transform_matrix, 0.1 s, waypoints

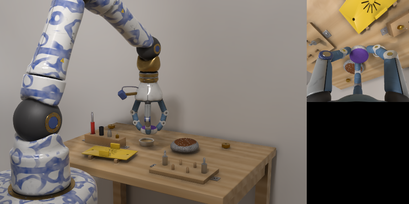R 475 -49 88, 1 1 -100, 88 47 1, 45, tips 0 -27 146, 28 16 146, -28 16 146. Base. Camera -644 -755 454, 83 51 -21, 52 -85 -1
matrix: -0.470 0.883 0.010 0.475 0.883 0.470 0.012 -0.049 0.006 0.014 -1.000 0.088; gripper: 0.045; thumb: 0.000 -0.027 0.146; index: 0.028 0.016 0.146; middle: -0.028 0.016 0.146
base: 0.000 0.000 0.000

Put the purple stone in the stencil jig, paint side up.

matrix: -0.280 0.960 0.011 0.436 0.960 0.280 0.005 -0.120 0.002 0.012 -1.000 0.088; gripper: 0.031; thumb: 0.000 -0.016 0.141; index: 0.011 0.007 0.140; middle: -0.011 0.006 0.140
